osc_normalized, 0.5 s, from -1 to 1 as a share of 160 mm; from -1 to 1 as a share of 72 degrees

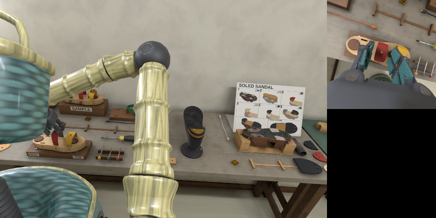R 655 199 142, 43 -2 -90, -7 -100 -1, 47. Base. Camera -153 -215 787, 84 -9 -53, -6 -100 7

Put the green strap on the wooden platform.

[0.304, -0.359, 0.168, 0.020, 0.055, -0.203, 0.17, 0.000, 0.000, 0.000]
